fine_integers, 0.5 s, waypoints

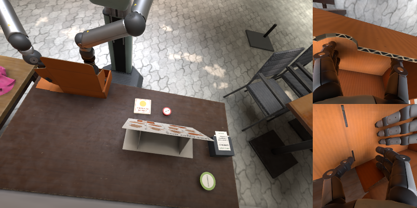R 563 -163 41, -2 40 -91, -3 91 41, 53, tips 0 -37 145, 23 34 146, 0 34 146, -23 36 147. L 493 -28 19, 17 1 -99, -20 98 -3, 126, tips 0 76 145, 23 -75 146, 0 -74 147, -23 -74 147. Base. Camera 1052 326 883, -48 9 -87, -12 98 16
56326,-16262,4099,575,-30607,-6477,5304,0,-3670,14502,2303,3438,14640,0,3405,14644,-2303,3592,14713,49307,-2841,1909,-3060,29572,-129,12610,0,7598,14477,2303,-7484,14616,0,-7416,14667,-2303,-7373,14697,0,0,0

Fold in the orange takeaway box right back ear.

56021,-24730,4002,543,-30603,-6451,5313,0,-3634,14499,2303,3415,14645,0,3431,14644,-2303,3524,14622,49214,-2861,1040,-3061,29547,-337,11772,0,6073,14971,2303,-6080,15109,0,-7362,14671,-2303,-7311,14673,2,-4,0
